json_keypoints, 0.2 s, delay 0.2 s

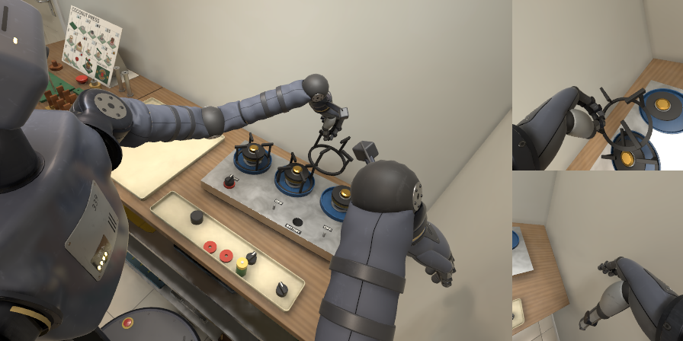R 608 -58 432, 0 0 -100, 100 0 0, 96, tips 15 -12 123, 21 106 124, 4 106 125, -13 107 122, -28 104 102. L 658 472 273, 0 0 -100, -86 -51 0, 1, tips 16 -39 124, 22 -56 125, 6 -55 124, -10 -43 56, -22 -42 51. Base. Camera 323 -285 871, 10 70 -71, 99 -6 9
{"right": {"points": [608.3, -58.1, 551.8, 550.2, -58.2, 431.8, 666.2, -58.3, 431.7], "thumb": [15.0, -12.0, 123.1], "index": [21.1, 105.6, 124.2], "middle": [4.0, 106.3, 125.3], "ring": [-12.5, 106.7, 121.6], "little": [-28.1, 104.4, 102.2]}, "left": {"points": [658.7, 472.5, 392.5, 649.2, 467.0, 272.5, 667.4, 477.8, 272.5], "thumb": [15.8, -39.3, 123.8], "index": [22.4, -56.3, 125.2], "middle": [6.3, -54.7, 124.3], "ring": [-10.0, -43.2, 55.7], "little": [-22.0, -42.1, 50.9]}, "base": [0.0, 0.0, 0.000]}

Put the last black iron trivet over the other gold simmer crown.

{"right": {"points": [607.7, -58.5, 552.1, 549.5, -58.6, 432.1, 665.5, -58.6, 432.0]}, "left": {"points": [709.4, 414.1, 380.2, 700.3, 410.9, 260.2, 719.3, 417.1, 260.3], "thumb": [20.4, -82.3, 96.4], "index": [19.0, -32.2, 112.3], "middle": [4.3, -33.5, 111.9], "ring": [-10.2, -43.1, 55.4], "little": [-21.6, -42.1, 50.8]}, "base": [0.0, 0.1, 0.000]}
